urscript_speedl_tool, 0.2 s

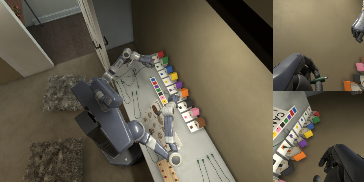R 276 1254 519, 64 76 11, -18 1 98, 12, tips 17 28 106, 17 66 108, 6 44 74, -10 40 66, -21 39 60. L 94 1184 807, 59 79 -16, -76 61 23, 1, tips 17 -35 106, 19 -56 108, 6 -45 63, -10 -43 56, -22 -42 51. Base. Camera 1607, -3 89 45, 100 3 0

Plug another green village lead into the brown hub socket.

speedl(in_tool([0.000, 0.000, 0.000, 0.00, 0.00, 0.00]), a=5) # right
rq_move(224) # right
set_thumb([0.000, 0.000, 0.000]) # right
set_index([0.000, 0.000, 0.000]) # right
set_middle([0.000, 0.000, 0.000]) # right
set_ring([0.000, 0.000, 0.000]) # right
set_little([0.000, 0.000, 0.000]) # right
speedl(in_tool([0.075, -0.049, 0.220, -0.27, 0.09, 1.10]), a=5) # left
rq_move(255) # left
set_thumb([0.000, 0.000, 0.000]) # left
set_index([0.000, 0.000, 0.000]) # left
set_middle([0.000, 0.000, 0.000]) # left
set_ring([0.000, 0.000, 0.000]) # left
set_little([0.000, 0.000, 0.000]) # left
set_base([0.000, 0.000, 0.00])
